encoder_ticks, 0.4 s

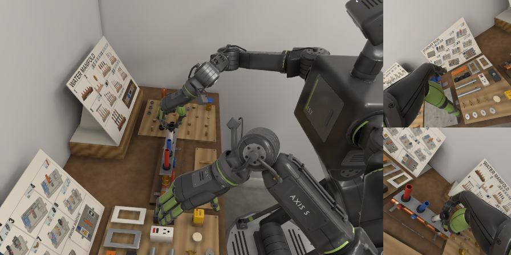R joints 75 33 -70 103 46 -89 65, 545 -108 1013, 0 -1 -100, 100 -3 0, 20, tips 15 28 124, 24 63 125, 6 64 125, -10 42 56, -22 42 51. L joints 74 59 -50 107 64 -90 39, 519 299 1113, 0 0 -100, -100 0 0, 96, tips 15 12 123, 21 -106 124, 4 -106 125, -13 -107 122, -28 -104 102. Torso joints 450. Base. Camera 584 650 1635, -11 -76 -64, -99 8 8
2903,2419,1247,3224,2568,1030,2787,20,15,28,124,24,63,125,6,64,125,-10,42,56,-22,42,51,2893,2716,1483,3263,2780,1024,2488,96,15,12,123,21,-106,124,4,-106,125,-13,-107,122,-28,-104,102,450,0,0,2048

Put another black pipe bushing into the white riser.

2894,2424,1244,3234,2551,1040,2795,6,16,41,121,23,57,123,6,57,123,-10,42,56,-21,41,52,2893,2716,1483,3263,2780,1024,2489,96,15,12,123,21,-106,124,4,-106,125,-13,-107,122,-28,-104,102,450,0,0,2048
